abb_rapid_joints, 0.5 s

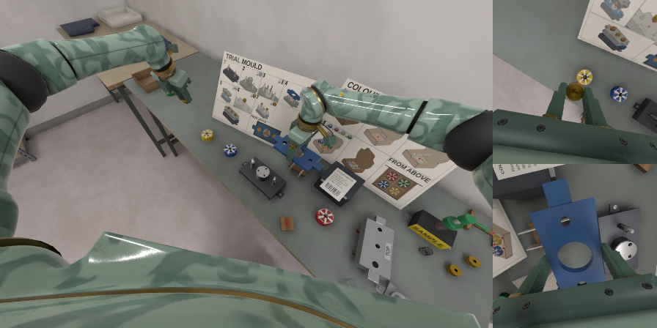R joints 87 17 -102 74 -119 90 -24, 524 -90 135, -2 0 -100, -82 57 1, 80. L joints 94 44 -100 64 113 -74 27, 634 352 215, 29 -7 -95, -25 -97 -1, 27. Torso joints 388. Base. Camera 120 14 613, 55 11 -83, 19 -98 0
T_ROB_R: MoveAbsJ [87.2,17.4,-101.6,73.8,-119.0,89.6,-24.2], vmax, fine, tool0;
T_ROB_R: g_MoveTo 79.7;
T_ROB_L: MoveAbsJ [94.3,43.6,-100.5,64.1,112.7,-74.2,27.3], vmax, fine, tool0;
T_ROB_L: g_MoveTo 26.8;
Set_torso [388.2];
Set_base [0.0,0.0,0.0];

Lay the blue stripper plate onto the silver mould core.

T_ROB_R: MoveAbsJ [84.8,6.8,-101.4,60.9,-118.4,88.5,-25.8], vmax, fine, tool0;
T_ROB_R: g_MoveTo 69.7;
T_ROB_L: MoveAbsJ [94.4,43.7,-100.4,64.3,112.7,-74.2,27.3], vmax, fine, tool0;
T_ROB_L: g_MoveTo 0.0;
Set_base [-0.1,0.0,0.0];
